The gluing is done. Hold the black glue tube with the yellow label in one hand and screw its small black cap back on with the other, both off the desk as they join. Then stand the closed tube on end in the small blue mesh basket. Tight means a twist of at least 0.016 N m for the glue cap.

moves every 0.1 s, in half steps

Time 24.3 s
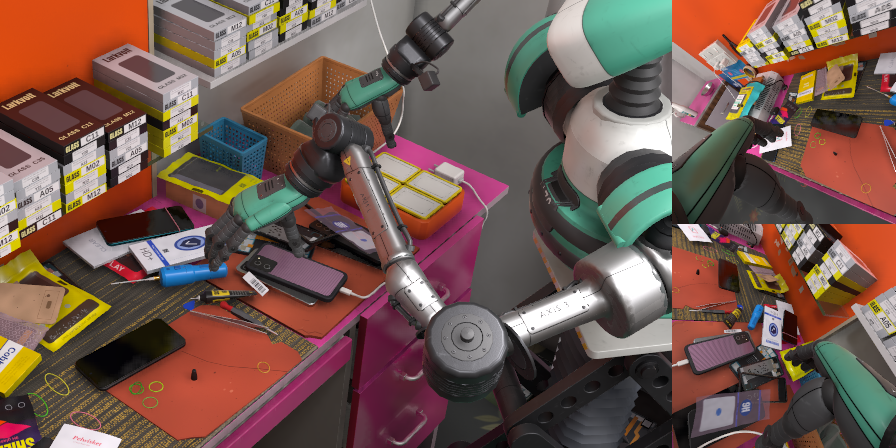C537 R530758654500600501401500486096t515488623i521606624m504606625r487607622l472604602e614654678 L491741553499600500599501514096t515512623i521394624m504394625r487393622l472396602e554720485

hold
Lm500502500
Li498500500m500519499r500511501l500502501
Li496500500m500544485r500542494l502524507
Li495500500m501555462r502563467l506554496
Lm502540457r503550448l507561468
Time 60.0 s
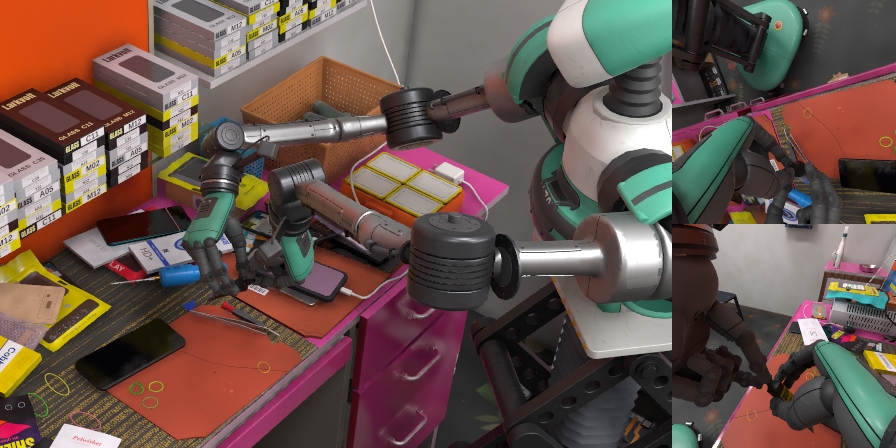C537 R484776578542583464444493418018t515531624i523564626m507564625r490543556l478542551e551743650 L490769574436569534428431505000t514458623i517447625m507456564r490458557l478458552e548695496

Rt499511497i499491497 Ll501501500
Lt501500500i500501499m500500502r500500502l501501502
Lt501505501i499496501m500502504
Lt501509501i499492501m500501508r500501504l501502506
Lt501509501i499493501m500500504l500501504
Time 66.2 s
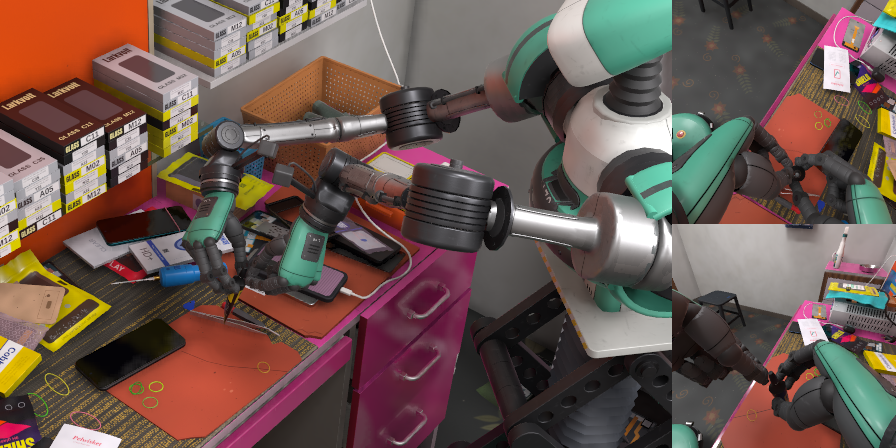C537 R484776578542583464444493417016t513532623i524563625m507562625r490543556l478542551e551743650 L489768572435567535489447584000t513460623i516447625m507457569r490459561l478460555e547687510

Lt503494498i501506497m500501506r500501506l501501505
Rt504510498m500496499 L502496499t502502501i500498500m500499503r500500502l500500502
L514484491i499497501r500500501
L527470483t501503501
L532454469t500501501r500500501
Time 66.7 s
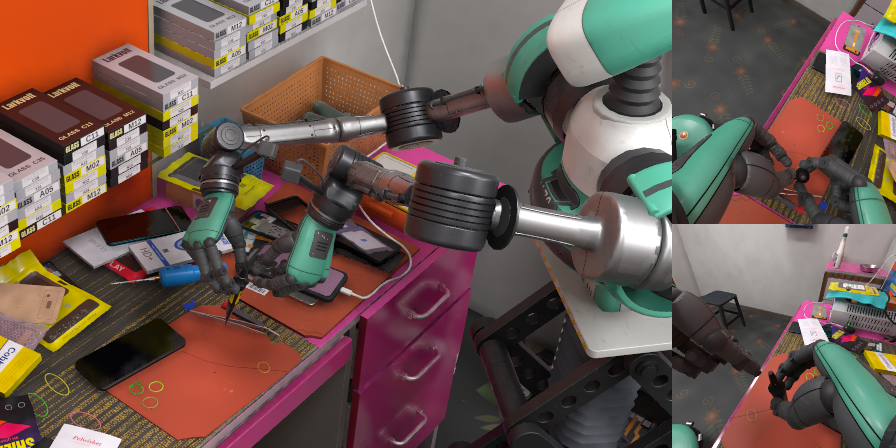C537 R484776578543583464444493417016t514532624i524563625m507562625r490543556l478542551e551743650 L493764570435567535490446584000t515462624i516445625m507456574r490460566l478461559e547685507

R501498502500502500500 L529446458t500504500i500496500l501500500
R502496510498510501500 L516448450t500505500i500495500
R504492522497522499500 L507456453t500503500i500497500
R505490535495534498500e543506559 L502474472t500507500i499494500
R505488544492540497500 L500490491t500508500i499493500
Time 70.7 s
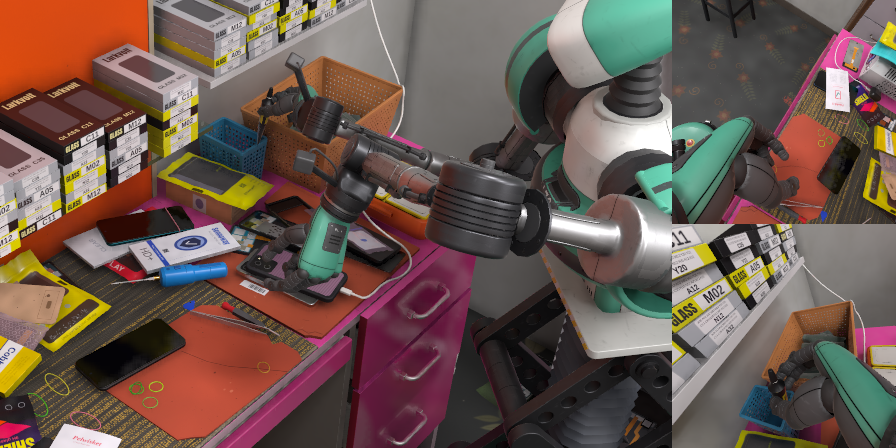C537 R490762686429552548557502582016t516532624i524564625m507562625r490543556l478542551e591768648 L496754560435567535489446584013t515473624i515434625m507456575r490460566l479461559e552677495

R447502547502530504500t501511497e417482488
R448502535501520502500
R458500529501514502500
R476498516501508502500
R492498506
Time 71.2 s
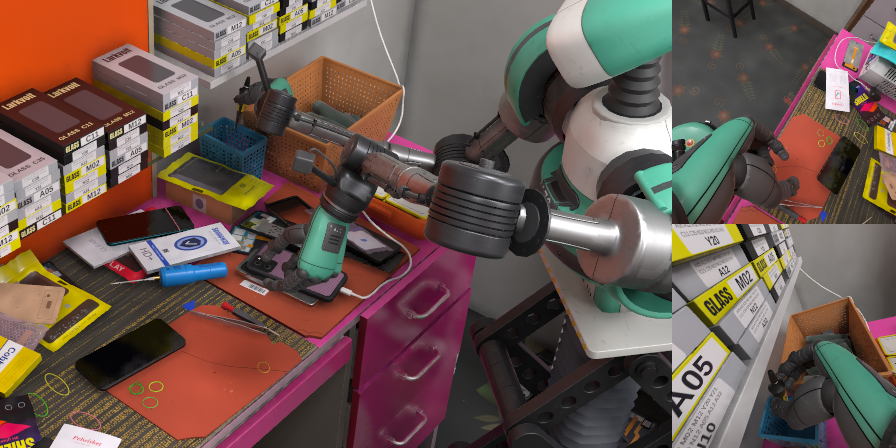C537 R480763695437550559569502572016t515532624i523563625m507562625r490543556l478542551e574763645 L496754560435567535489446584013t515473624i515434625m507456575r490460566l479461559e552677495

hold
hold
R503524496501502497500
R502548495505504496500
R503564492506504495500
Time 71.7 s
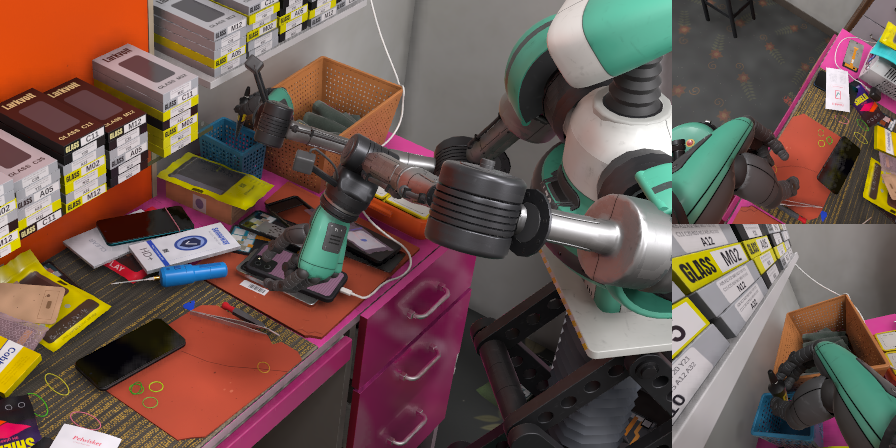C537 R481769694439550561570500571016t515532624i523563625m507562625r490543556l478542551e574764644 L496754560435567535489446584013t515473624i515434625m507456575r490460566l479461559e552677495

R502564495505502497500
R503562496
R502554499
R502542499
R500532500e499498503
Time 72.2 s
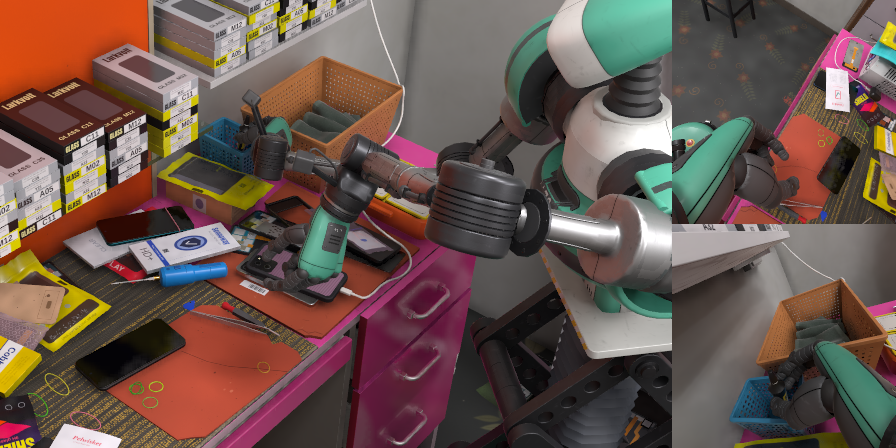C537 R481783694439549562571498571016t515532624i523563625m507562625r490543556l478542551e576765642 L496754560435567535489446584013t515473624i515434625m507456575r490460566l479461559e552677495

R499518498
hold
hold
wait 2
Rt502509498i499494499m500498499
Rt501503500i500498500m500499500
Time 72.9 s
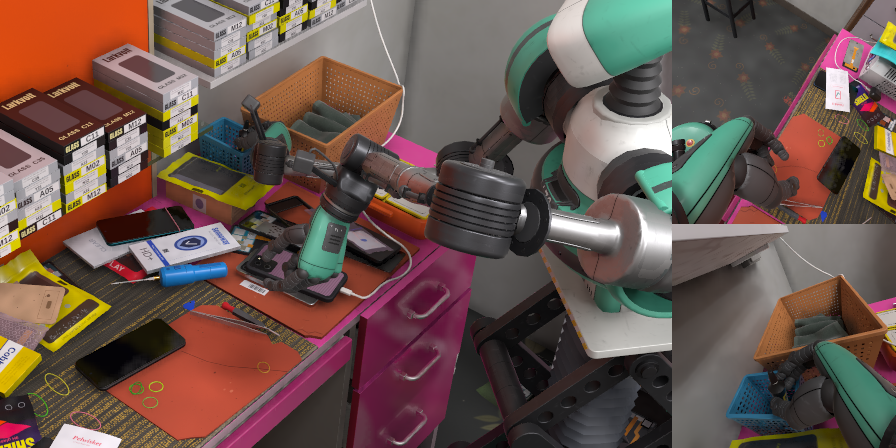C537 R481785693439550562571498571016t515532624i523564625m507562625r490543556l478542551e576765642 L496754560435567535489446584013t515473624i515434625m507456575r490460566l479461559e552677495

Rt500499500i500501500m500501500
Rt500499500
Rt500498500i500502500m500502500
Rt500498500i500502500m500503500
Rt500496500i500504500m500506500r500499502l500499501
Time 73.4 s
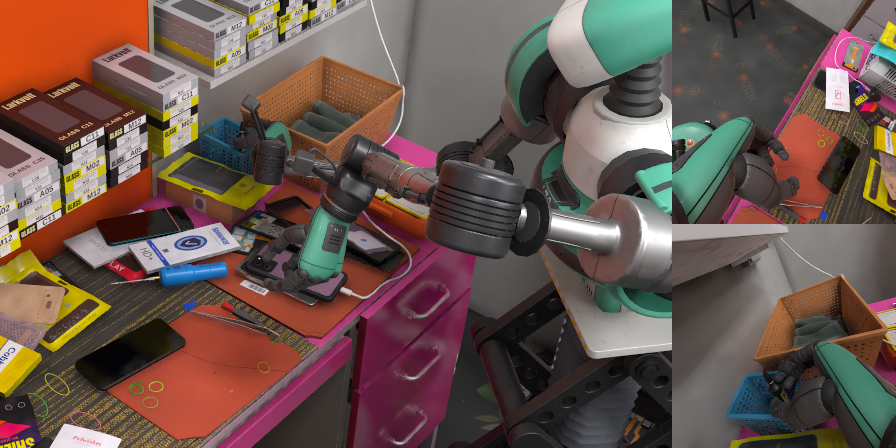C537 R481785693439550562571498571021t515529625i524566626m507564625r490543556l478542551e576765642 L496754560435567535489446584013t515473624i515434625m507456575r490460566l479461559e552677495

Rt500496500i500502500r500497503l501497503
Rr500499505l500499504
Ri500501500r500499503l500499503
Rr500500502l500500502
Rr500500502l501500502
R502496499r500500502
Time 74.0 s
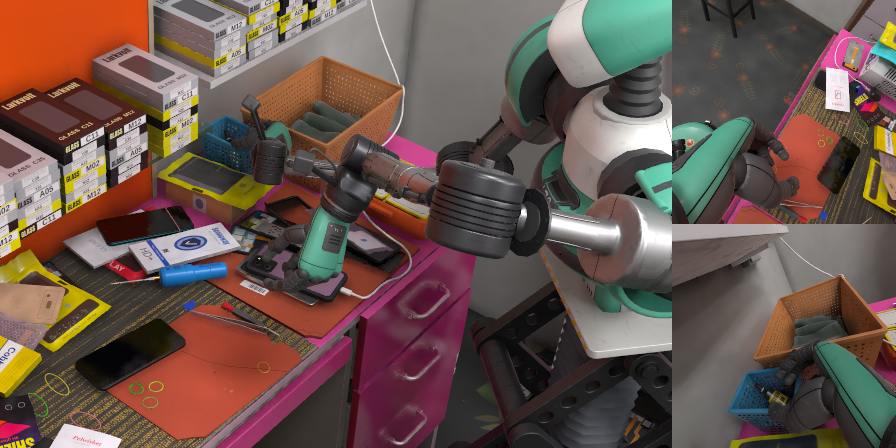C537 R481785693439550562571498571029t515525624i524569625m507569625r490541561l478540556e576765642 L496754560435567535489446584013t515473624i515434625m507456575r490460566l479461559e552677495

R502480499r500500502l500500502
R504462498r500500502l500500502
R514446491502502499500r500500502
R527438483t500497500i500502500m500502500r500500502l501500502
R546446467500500500500
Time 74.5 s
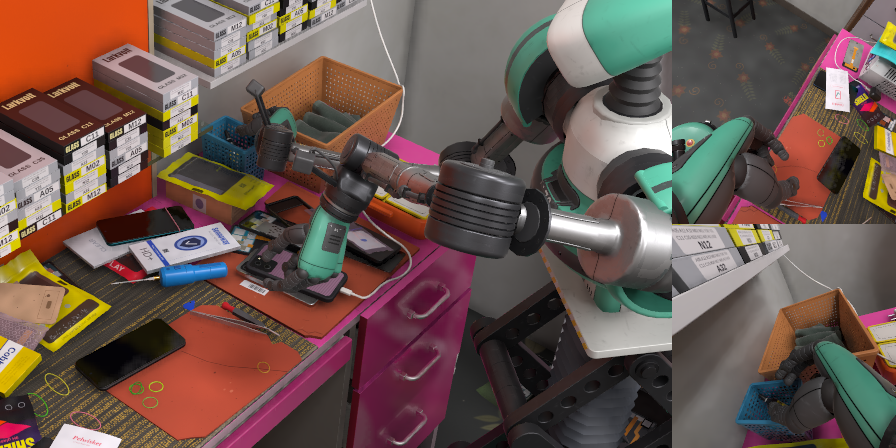C537 R484774691440550563571497570030t515525624i524570625m507570625r490541565l478540559e578765643 L496754560435567535489446584013t515473624i515434625m507456575r490460566l479461559e552677495

R561460456i500502500r500499501
R567470451r500499501e553528462
R565472454e549526453
R557478458e543518469
R546480465
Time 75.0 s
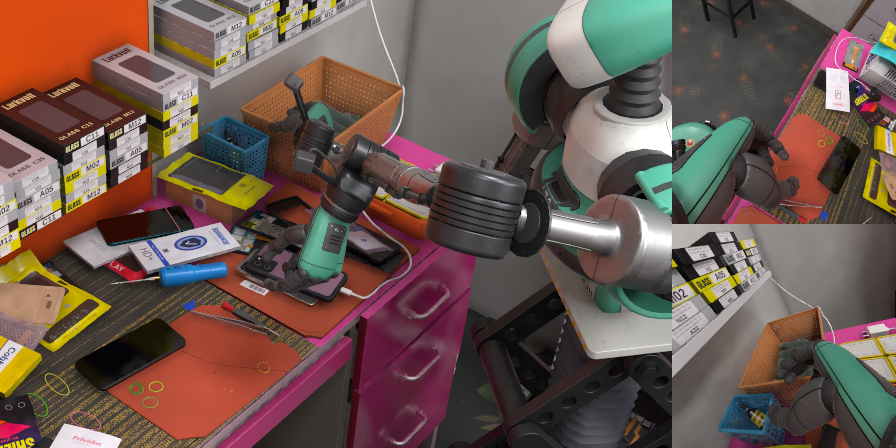C537 R500766680439550562571498571034t514523624i524571625m507571625r490540566l479540559e590771636 L496754560435567535489446584013t515473624i515434625m507456575r490460566l479461559e552677495

R528490480
hold
hold
hold
hold
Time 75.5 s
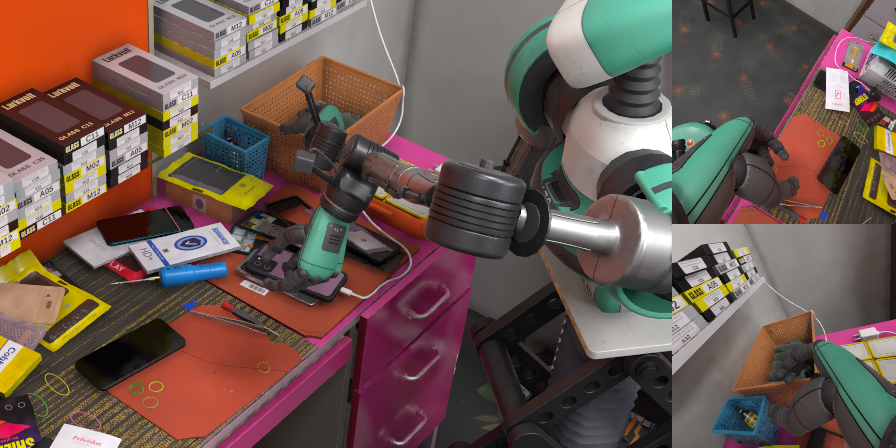C537 R503765677440550562571497571034t514523624i524571625m507571625r490540566l479540559e593771636 L496754560435567535489446584013t515473624i515434625m507456575r490460566l479461559e552677495

Rt500496501i499505501m499497498
Rt500486502i497516502m498483487
Rt500474500i494524500m499474468
Rt501471498i494525498m500479459
Rt501479497i495518497m501491466
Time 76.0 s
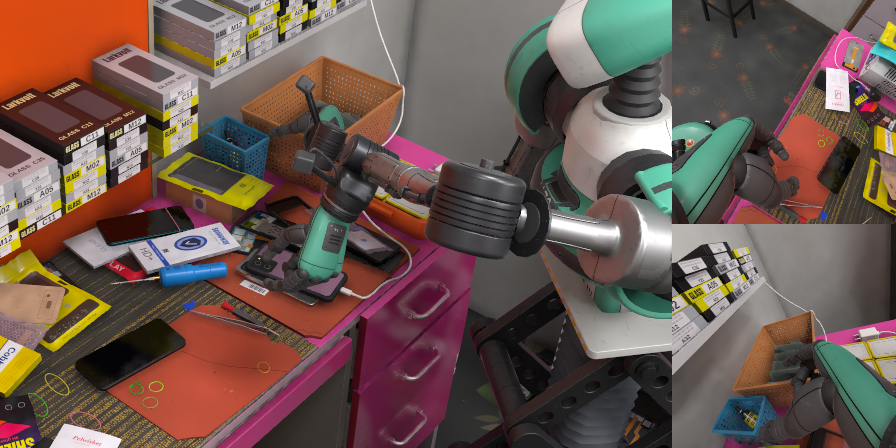C537 R503765677440550562571497571063t515494625i517600626m506544586r490540566l479540559e593771635 L496754560435567535489446584013t515473624i515434625m507456575r490460566l479461559e552677495

Rm501498485
Ri498503499m501499494
Ri499502499m500500497
hold
R498504501502494490500
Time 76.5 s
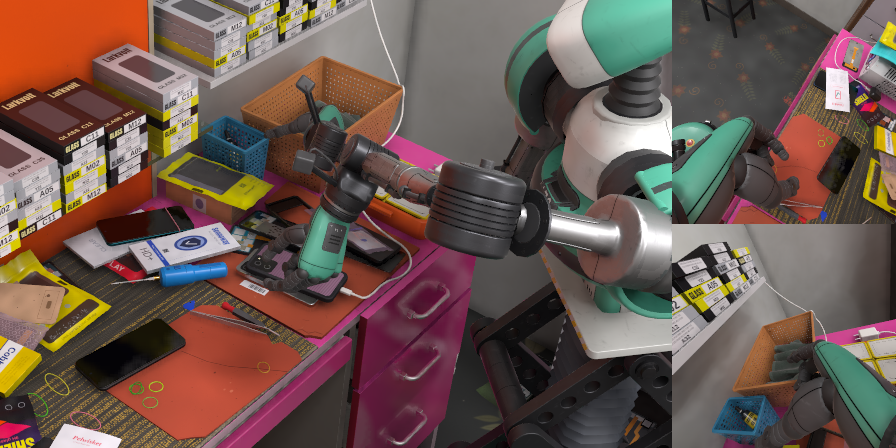C537 R503765677440550562571497571072t515488623i515605624m506544575r490540566l479540559e593771635 L496754560435567535489446584013t515473624i515434625m507456575r490460566l479461559e552677495

R496508500503488479500
R492512502504484471500
R492514502503482468500e504498509
R490514502503480468500e504500498
R490514502504480467500e504500498
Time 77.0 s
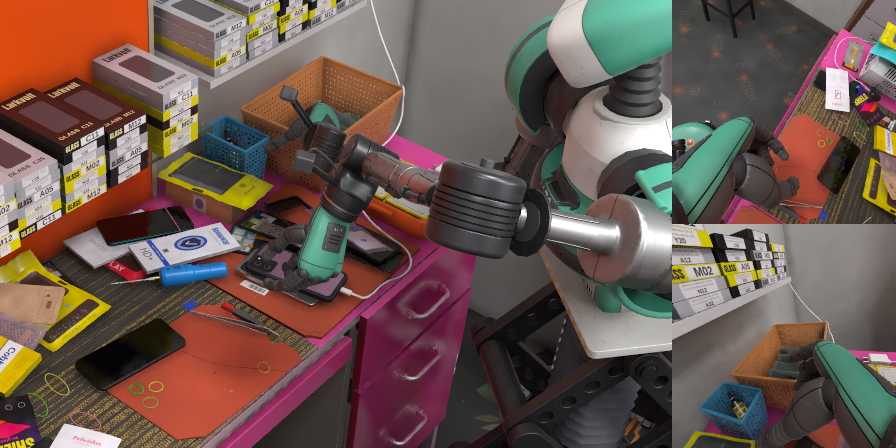C537 R501769678446564555555478580072t515488623i515605624m506544575r490540566l479540559e593771638 L496754560435567535489446584013t515473624i515434625m507456575r490460566l479461559e552677495

R492516502504480467500
R490514502504480467500
R489514501504480467500
R489514501504480467500
R489514501504480465500
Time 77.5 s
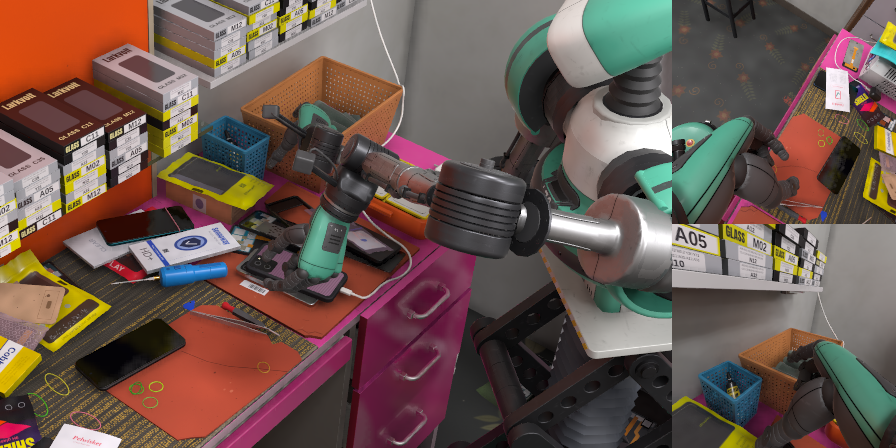C537 R499773678458576549531461587072t515488623i515605624m506544575r490540566l479540559e593770641 L496754560435567535489446584013t515473624i515434625m507456575r490460566l479461559e552677495

R489514501504480465500
R489516501503480468500
R490516502503480468500
R490516502504480467500
R489514501504480467500e491490524
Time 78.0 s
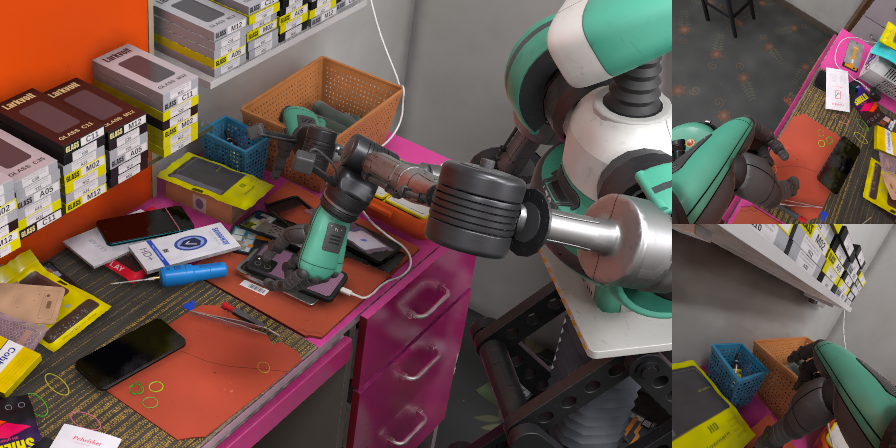C537 R497778678475585546501453588072t515488623i515605624m506544575r490540566l479540559e592768645 L496754560435567535489446584013t515473624i515434625m507456575r490460566l479461559e552677495

R487516500503480468500e490490525
R484516503503480468500
R474518515504480467500
R461522529504480467500
R447524543503480468500
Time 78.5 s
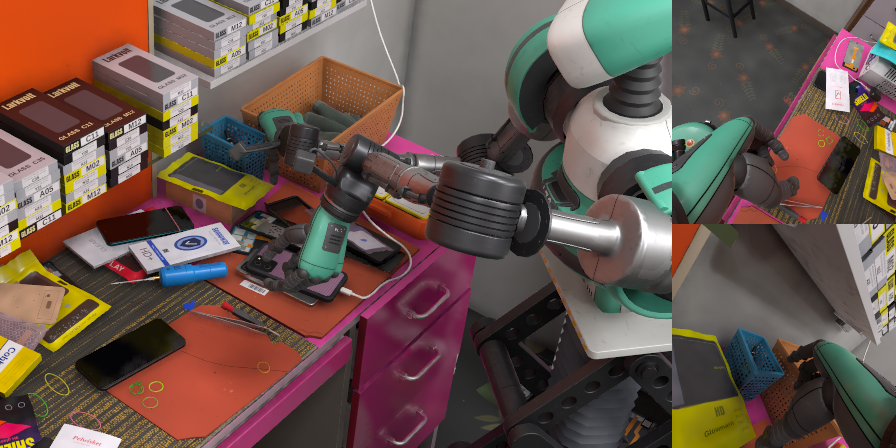C537 R490783682494589546472454584072t515488623i515605624m506544575r490540566l479540559e586765651 L496754560435567535489446584013t515473624i515434625m507456575r490460566l479461559e552677495

R440524550503480470500
R440522550503482474500
R448522544501486478500
R459524535495494485500
R470524525492500493500
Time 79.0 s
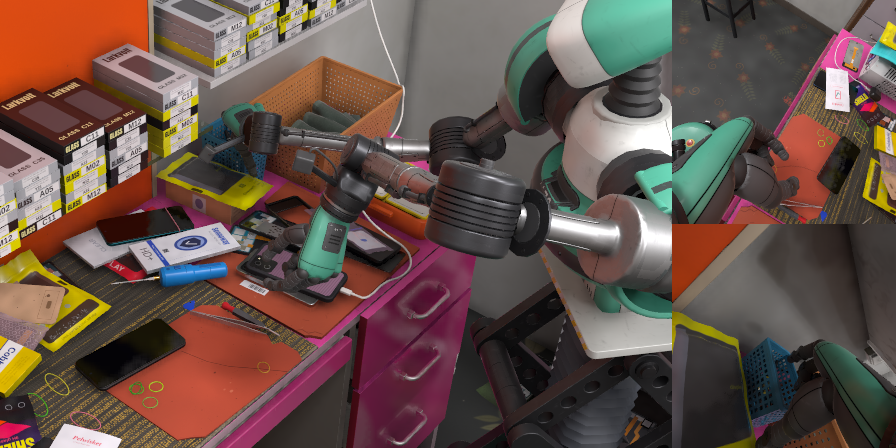C537 R478790694507589545454463581072t514488623i515605624m506544575r490540566l479540559e573759653 L496754560435567535489446584013t515473624i515434625m507456575r490460566l479461559e552677495

R484516512
hold
R500504500t504500500
hold
Rt505500500
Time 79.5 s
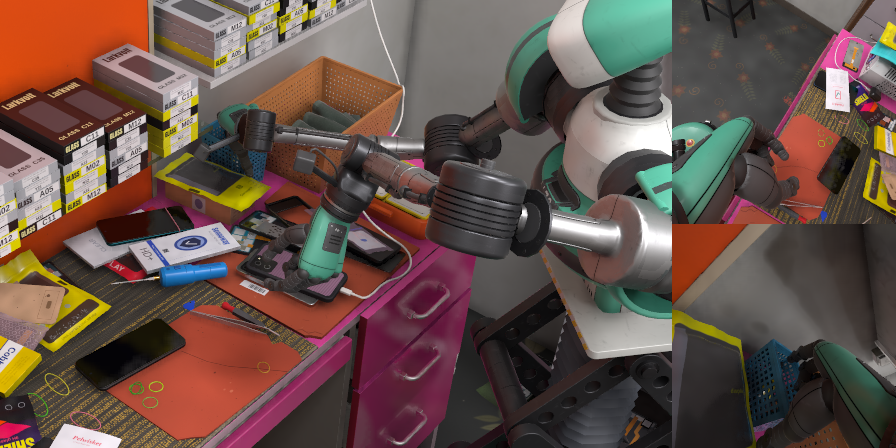C537 R477791695508590543454465582072t515488623i515605624m506544575r490540566l479540559e570758653 L496754560435567535489446584013t515473624i515434625m507456575r490460566l479461559e552677495

hold
Rt500499500
hold
hold
R500498500
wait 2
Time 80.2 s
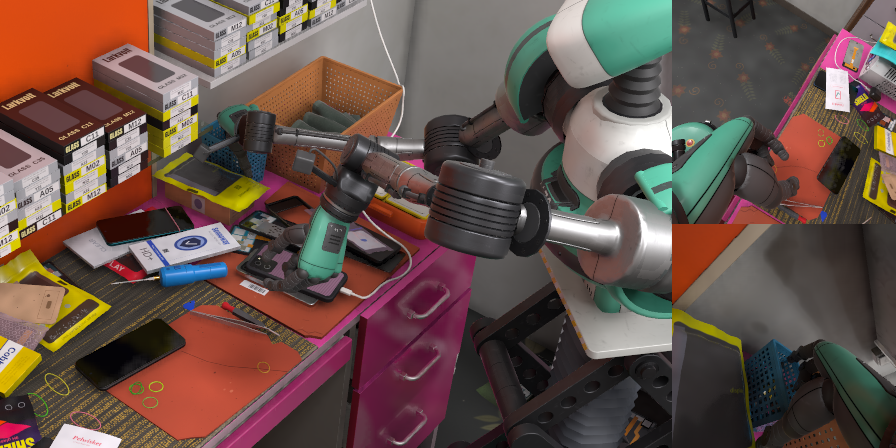C537 R477791695507590544455464582073t515487623i515605624m506544575r490540566l479540559e571758653 L496754560435567535489446584013t515473624i515434625m507456575r490460566l479461559e552677495

hold
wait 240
R502498504496498495500
R503498505492496493500
R502500510490496494500
R502506510489496494500
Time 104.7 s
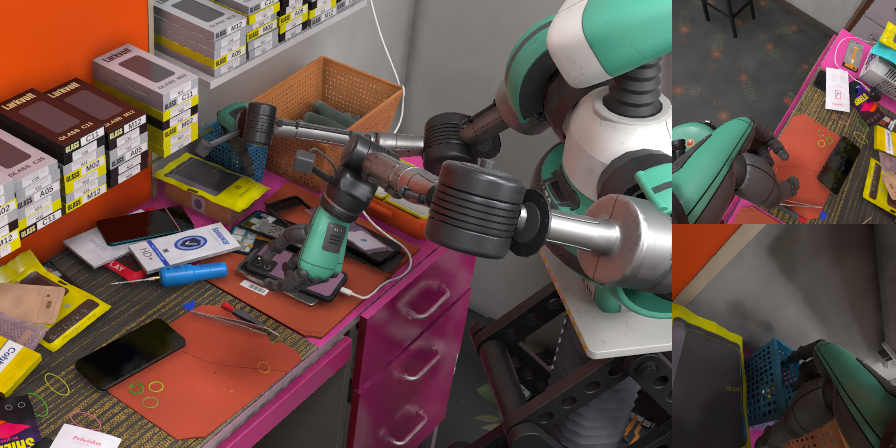C537 R477791696510592539451471582073t515487623i515605624m506544575r490540566l479540559e570757654 L496754560435567535489446584013t515473624i515434625m507456575r490460566l479461559e552677495

R501514511489498494500
R496520511488500497500
R494520507488502497500
R495516504489502494500
R496512502489500492500
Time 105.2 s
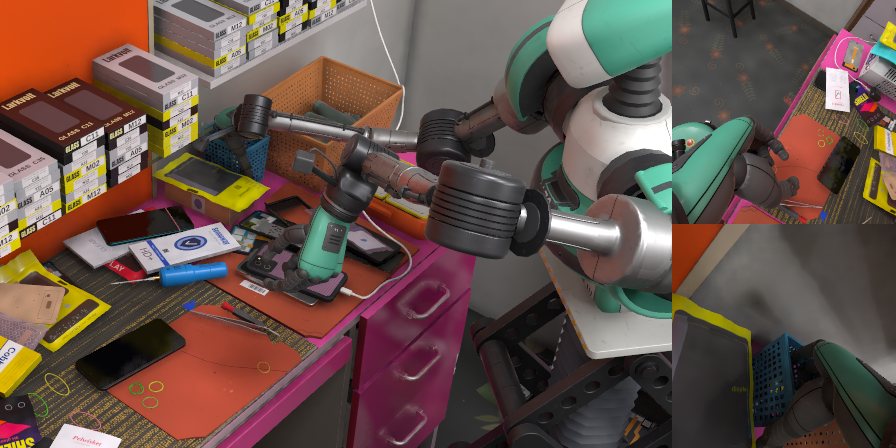C537 R476796698515595529450482585073t515487623i515605624m506544575r490540566l479540559e568756653 L496754560435567535489446584013t515473624i515434625m507456575r490460566l479461559e552677495

R498512501489500492500
R499512503491502491500
R500512504494502492500
R498506505497504493500
R499502503497506493500
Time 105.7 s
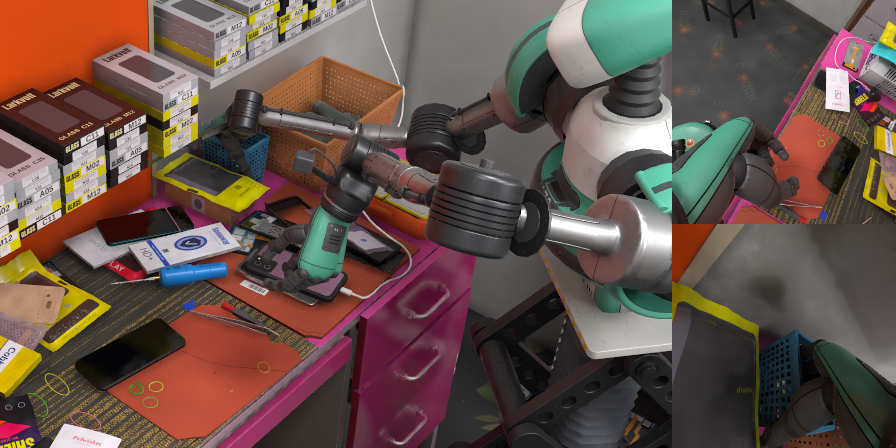C537 R476799698522595522452491587073t515487623i515605624m506544575r490540566l479540559e563753652 L496754560435567535489446584013t515473624i515434625m507456575r490460566l479461559e552677495

hold
hold
R500500500
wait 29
R503496501504502503500
R506492499506502504500
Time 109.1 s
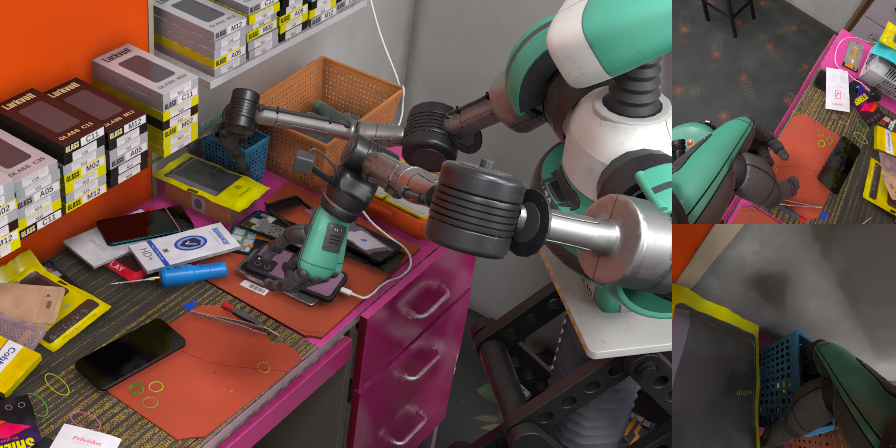C537 R476799698523595522453491588073t515487623i515605624m506544575r490540566l479540559e562752652 L496754560435567535489446584013t515473624i515434625m507456575r490460566l479461559e552677495

R508490498508502503500
R507490497509500505500
R509492496509500505500
R511492495508500503500
R511492495505500502500
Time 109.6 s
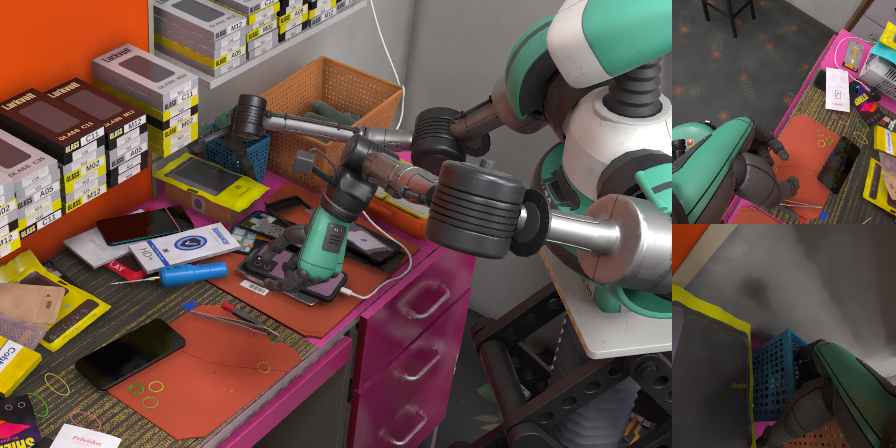C537 R478797698520594529454483587073t515487623i515606624m506544575r490540566l479540559e566755653 L496754560435567535489446584013t515473624i515434625m507456575r490460566l479461559e552677495

R511492495505498502500
R508494498
hold
hold
hold
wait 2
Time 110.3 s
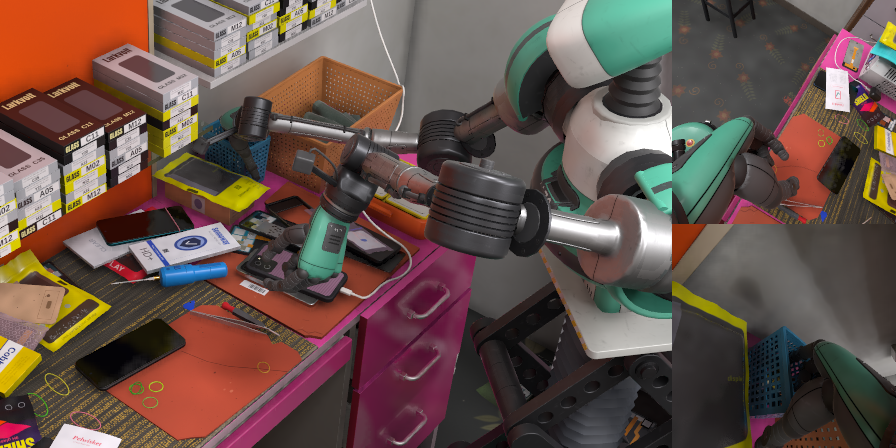C537 R480795697519593531453481586073t515487623i515606624m506544575r490540566l479540559e568756653 L496754560435567535489446584013t515473624i515434625m507456575r490460566l479461559e552677495

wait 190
R494504501499500498500
R487508501496500497500
R487512501494498496500
R490514502494498496500
R493512503494498496500
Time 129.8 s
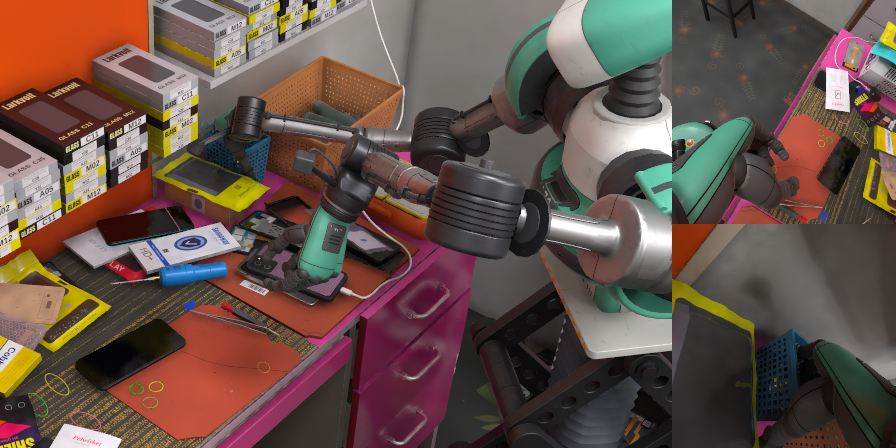C537 R477798698521594528452485587073t515487623i515606624m506544575r490540566l479540559e564754652 L496754560435567535489446584013t515473624i515434625m507456575r490460566l479461559e552677495

R497512504496500495500
R499508503499502498500
R501504502503502501500
R501502502506502504500
R501502502506504504500
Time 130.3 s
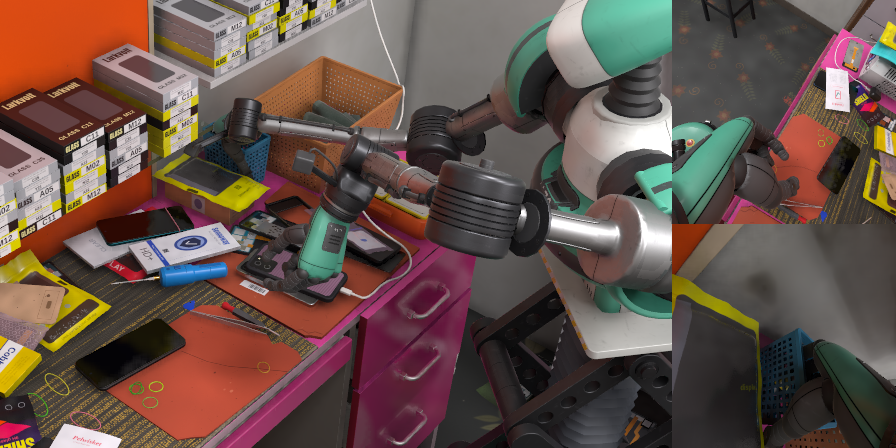C537 R477800699523593528453485587073t515487623i515606624m506544575r490540566l479540559e563753652 L496754560435567535489446584013t515473624i515434625m507456575r490460566l479461559e552677495

R501504502506504504500
R501504502506504504500
R503504501507504506500
R503502501506504504500
hold
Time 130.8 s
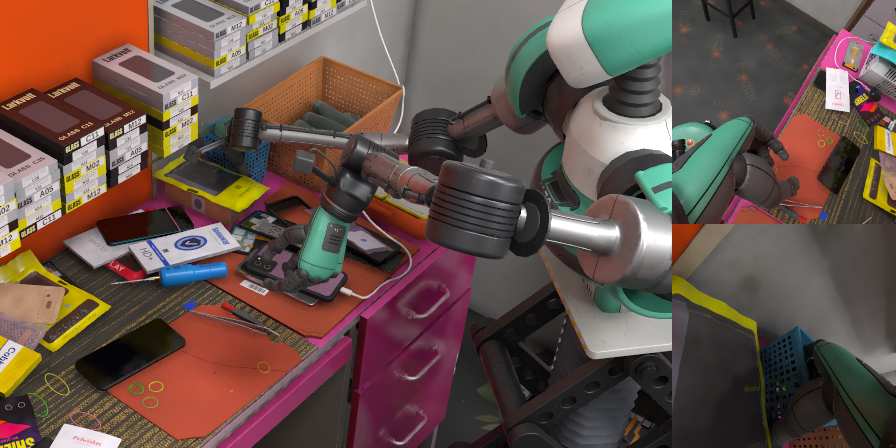C537 R477801699520592532457479588073t515487623i515606624m506544575r490540566l479540559e564754651 L496754560435567535489446584013t515473624i515434625m507456575r490460566l479461559e552677495

hold
hold
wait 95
R503496501502500499500
R504494500503500496500
R506492499505498497500
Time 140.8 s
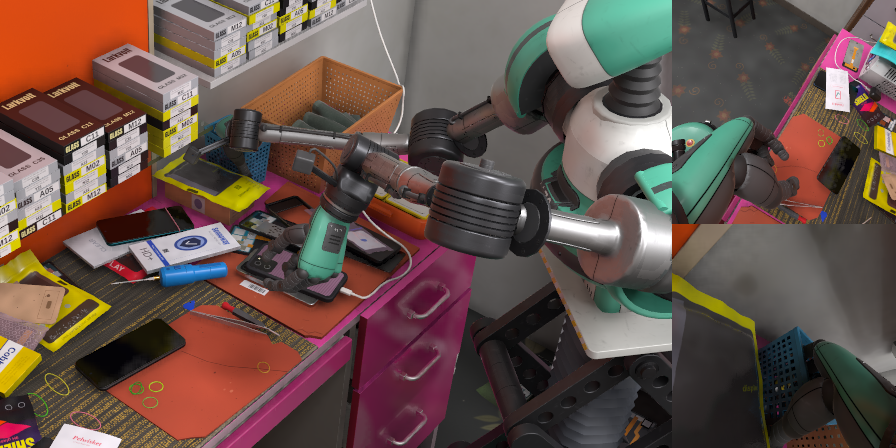C537 R478800699521592533457478588073t515487623i515605624m506544575r490540566l479540559e564754651 L496754560435567535489446584013t515473624i515434625m507456575r490460566l479461559e552677495

R505492497507498497500
R507492497509500496500
R507492497507500497500
R507492497505498496500
R506492499502498495500
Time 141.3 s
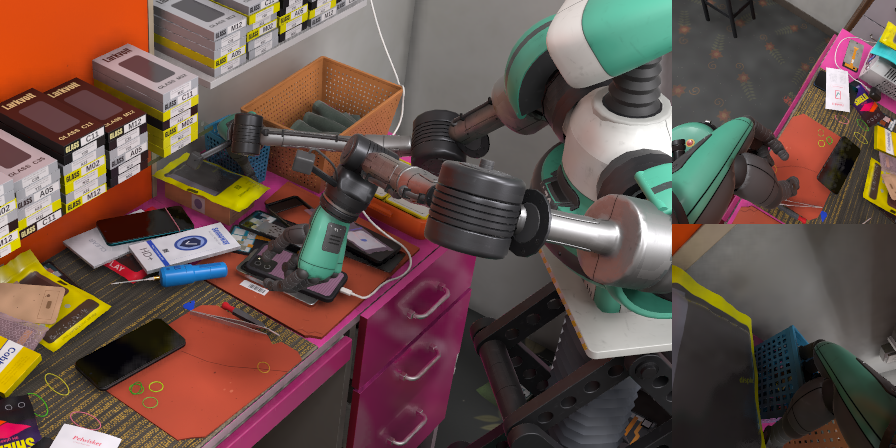C537 R479798699524589539455474585073t515487623i515605624m506544575r490540566l479540559e565755651 L496754560435567535489446584013t515473624i515434625m507456575r490460566l479461559e552677495

R506490499499498494500
R505490497496498495500
R507490497496498495500
R506490499496498495500
R504494500i500501499
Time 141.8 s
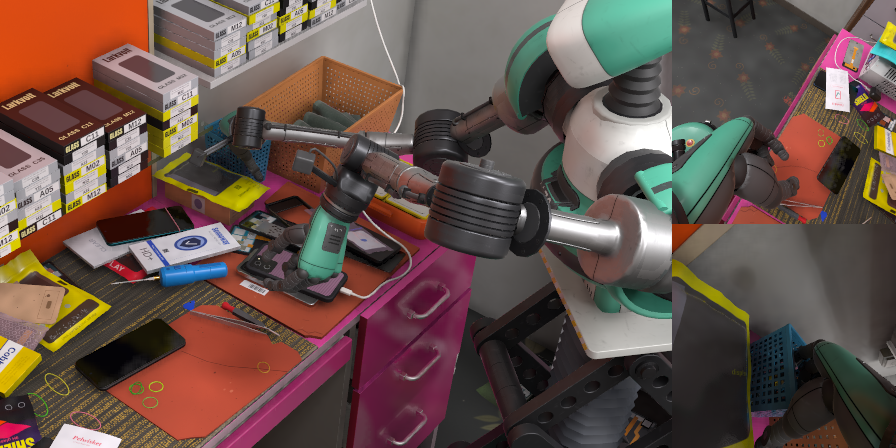C537 R481796698527589537452479585073t515487623i515605624m506544575r490540566l479540559e566755652 L496754560435567535489446584013t515473624i515434625m507456575r490460566l479461559e552677495

Ri500500499
Ri500499500
Ri500498501
Ri500496501
Ri500494502
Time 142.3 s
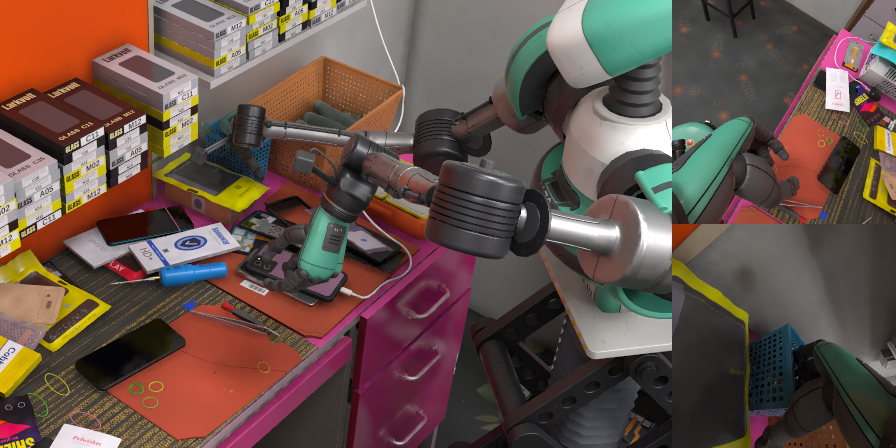C537 R481796698527589537452479585071t515487623i516603624m506544575r490540566l479540559e566755652 L496754560435567535489446584013t515473624i515434625m507456575r490460566l479461559e552677495

Ri499494501
Ri499500500
hold
Ri500503499
Ri500504499
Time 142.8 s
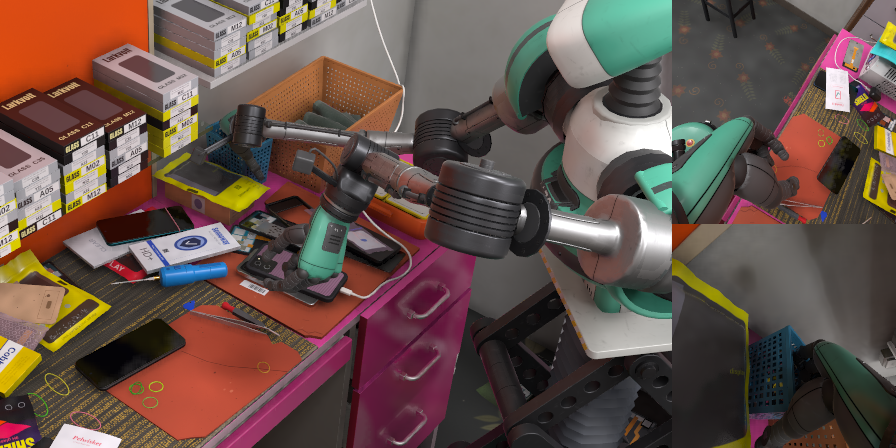C537 R481796698527589537452479585070t515487623i515601624m506544575r490540566l479540559e566755652 L496754560435567535489446584013t515473624i515434625m507456575r490460566l479461559e552677495

Ri500504499
hold
Ri500502500
hold
hold
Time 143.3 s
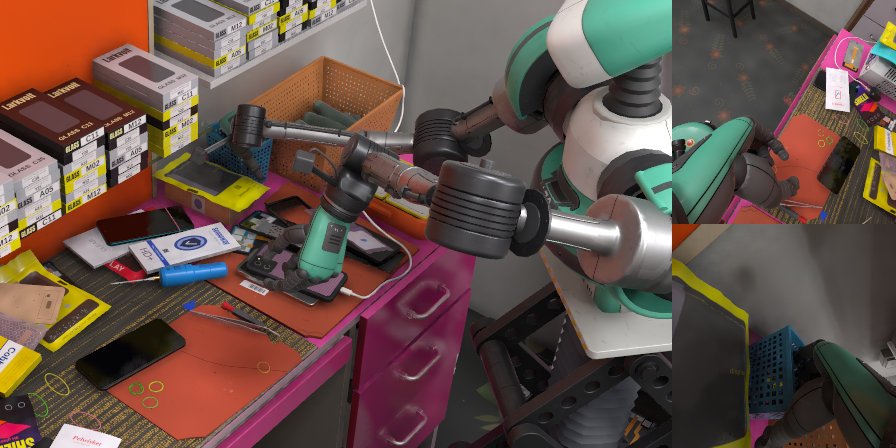C537 R481796698527589537452479585073t515487623i515606623m506544575r490540566l479540559e566755652 L496754560435567535489446584013t515473624i515434625m507456575r490460566l479461559e552677495

R504496498
R506492495
R508490494
R509490496e509500509
R509490496
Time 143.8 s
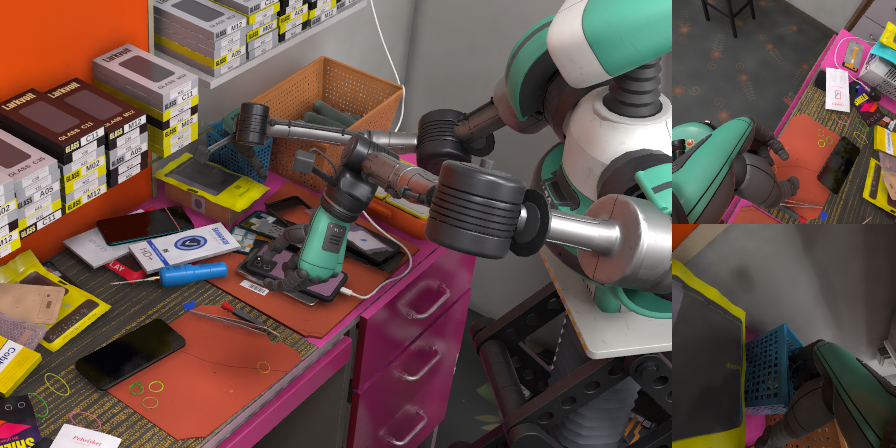C537 R483794697527589537452479585073t515487623i515606624m506544575r490540566l479540559e567756653 L496754560435567535489446584013t515473624i515434625m507456575r490460566l479461559e552677495

R509490496
R510492493
R510492493
R510492493i500499500
R510492493499500503500
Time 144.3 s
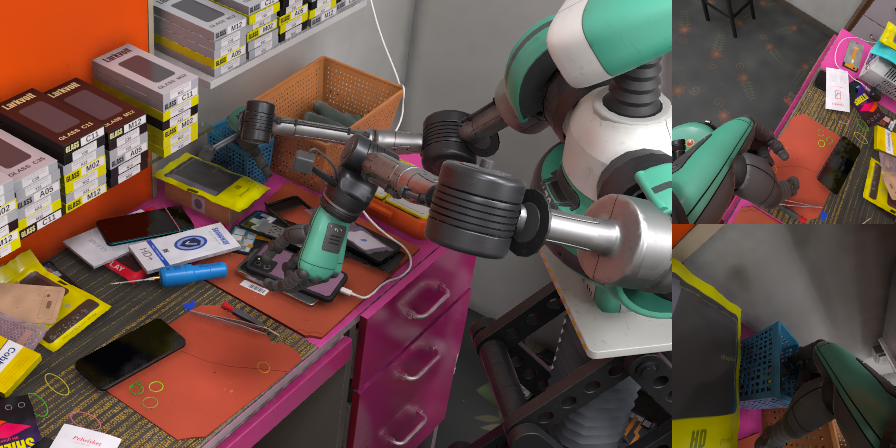C537 R485792695527589537452479585072t515487623i515605624m506544575r490540566l479540559e570756654 L496754560435567535489446584013t515473624i515434625m507456575r490460566l479461559e552677495

R510494493
R508494494
R505496497
hold
hold
hold
Ri499500500
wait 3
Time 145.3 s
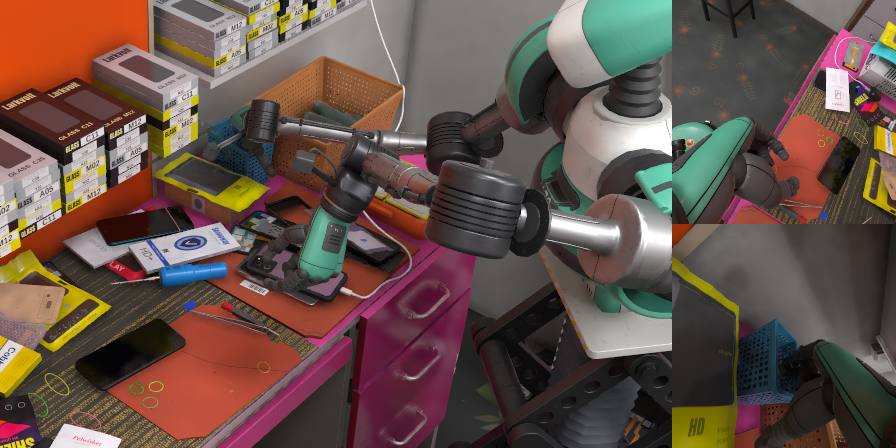C537 R487791694526589537452479585073t515487623i515606624m506544575r490540566l479540559e572757655 L496754560435567535489446584013t515473624i515434625m507456575r490460566l479461559e552677495

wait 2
Ri500499500
Ri500498500
Ri500497501
Ri500496501
Ri500495501
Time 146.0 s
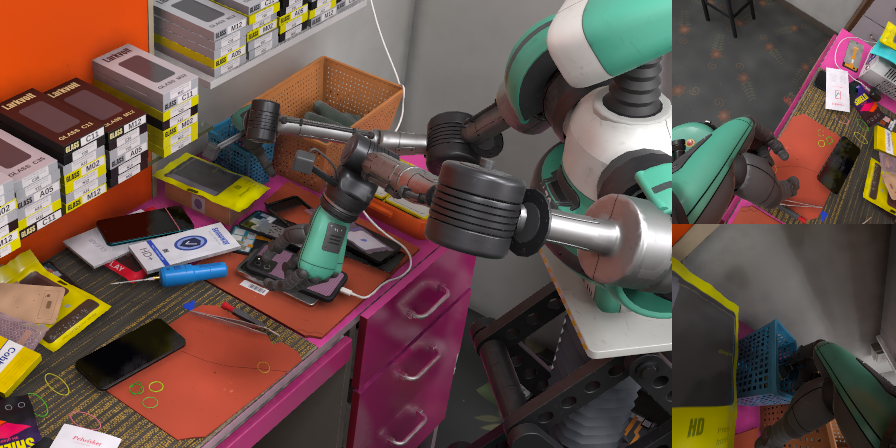C537 R487791695526589537452479585071t515487623i515602624m506544575r490540566l479540559e572757655 L496754560435567535489446584013t515473624i515434625m507456575r490460566l479461559e552677495

Ri500495501
Ri500503500
Ri500505499
Ri500505498
hold
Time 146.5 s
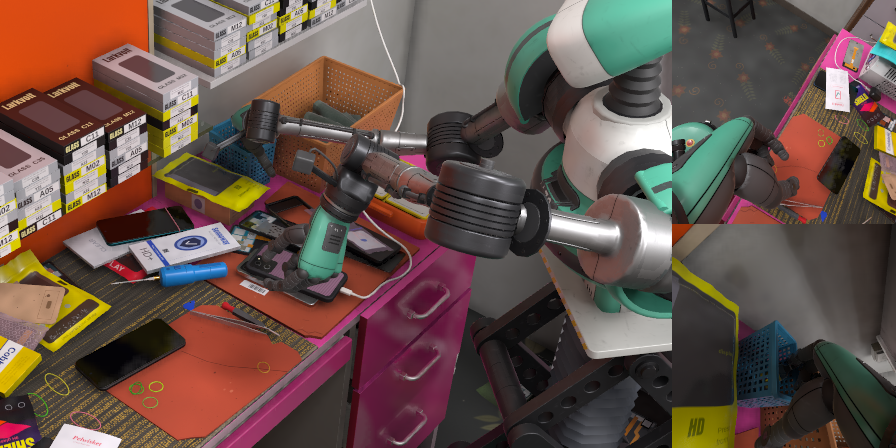C537 R487791694526589537452479585071t515487623i515602625m506544575r490540566l479540559e572757655 L496754560435567535489446584013t515473624i515434625m507456575r490460566l479461559e552677495

hold
Ri500504498
Ri500505498
R500500500i500506498
R501502502i500505498
R501502502i500502499
R501504502
R503504501
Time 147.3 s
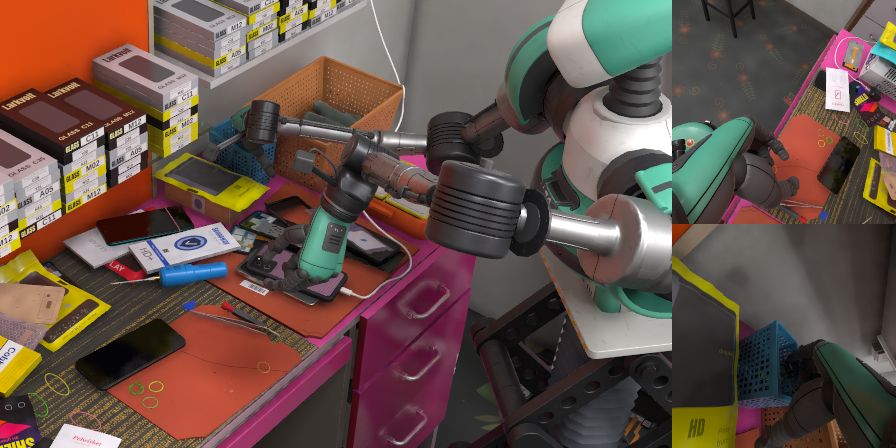C537 R487792695526589537452479585073t515487623i516606623m506544575r490540566l479540559e572757655 L496754560435567535489446584013t515473624i515434625m507456575r490460566l479461559e552677495

R503502501
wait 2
Ri499499500
hold
Ri499498500
hold
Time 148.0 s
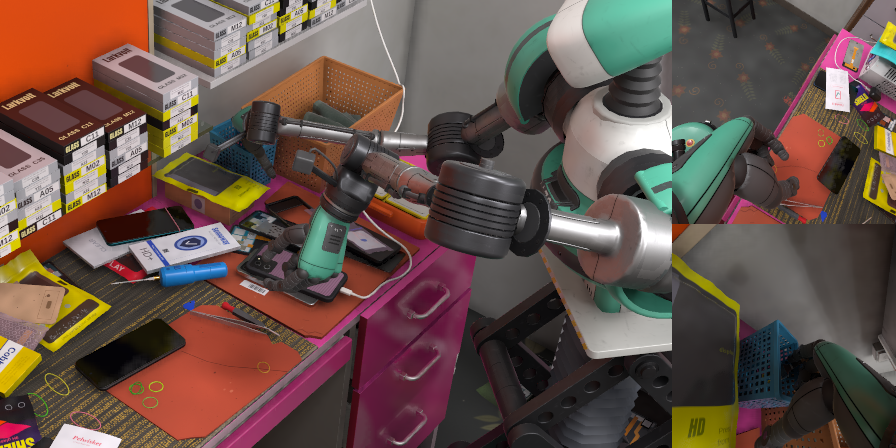C537 R487792695526589537452479585073t515487623i515605623m506544575r490540566l479540559e572757655 L496754560435567535489446584013t515473624i515434625m507456575r490460566l479461559e552677495

Ri500498500
Ri500497501
Ri500495502
Ri500494502
Ri500493502
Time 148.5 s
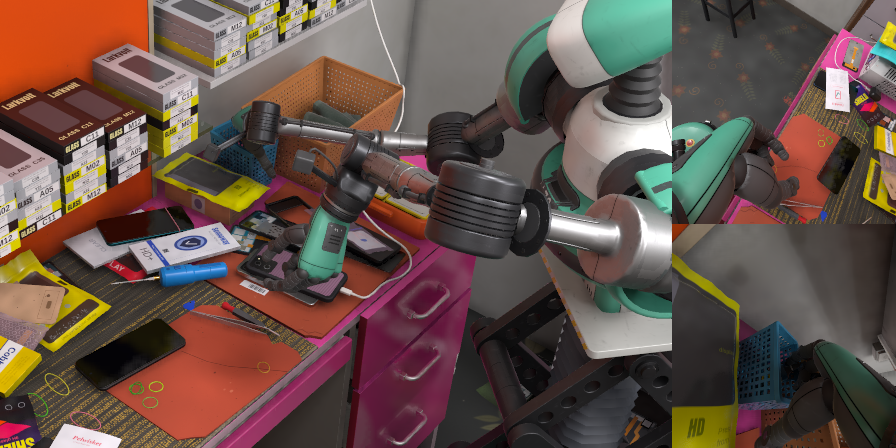C537 R487792695526589537452479585070t515487623i515601625m506544575r490540566l479540559e572757655 L496754560435567535489446584013t515473624i515434625m507456575r490460566l479461559e552677495

Ri500494501
Ri500504499
Ri500508498
Ri500508498
Ri500504499
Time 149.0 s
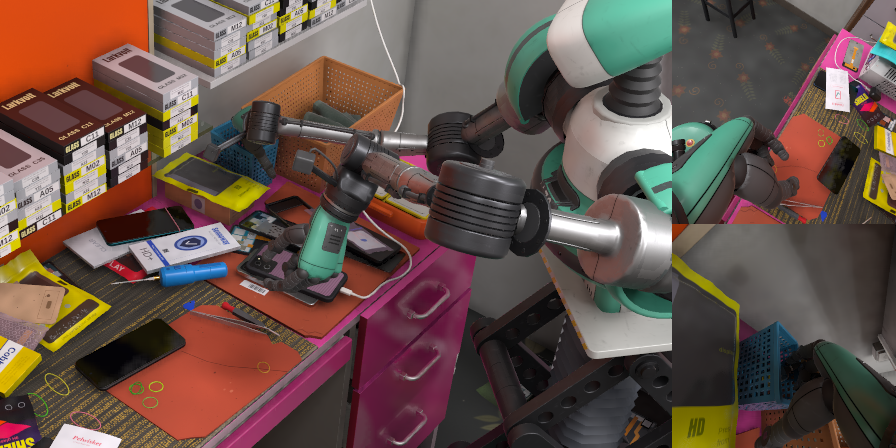C537 R487792695526589537452479585072t515487623i515604624m506544575r490540566l479540559e572757655 L496754560435567535489446584013t515473624i515434625m507456575r490460566l479461559e552677495

hold
hold
hold
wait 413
R502498499
R504498498
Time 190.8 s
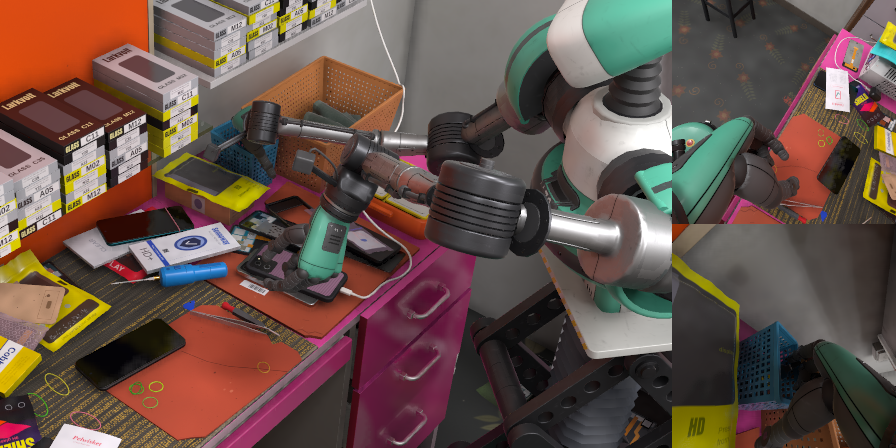C537 R487792695526589537452479585073t515487623i515605623m506544575r490540566l479540559e572757655 L496754560435567535489446584013t515473624i515434625m507456575r490460566l479461559e552677495

R504496498
R504496498
R503496496
R505496496
R505496496
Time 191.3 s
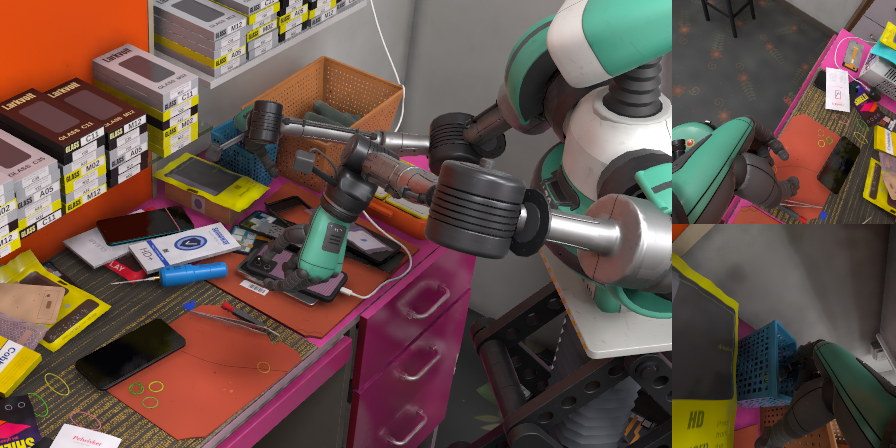C537 R488791694526589537452479585073t515487623i515606623m506544575r490540566l479540559e573758655 L496754560435567535489446584013t515473624i515434625m507456575r490460566l479461559e552677495

R505496497
R504496498
R504496498
R505496497
R505496497
